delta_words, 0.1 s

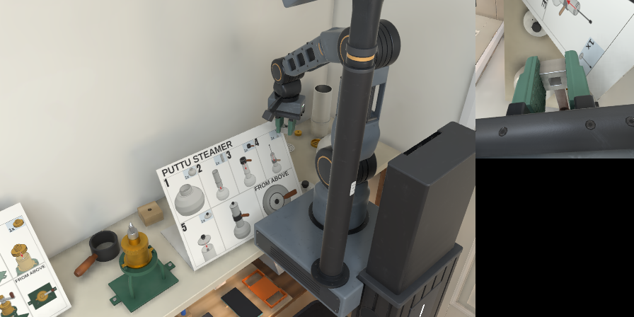R 122 770 1174, 1 100 0, -92 1 40, 24. Base. Camera 1040, -1 60 80, 100 2 0

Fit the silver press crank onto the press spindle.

R left 52 up 10 near 42 tipnear 1 cw 5 close 23 B500500500
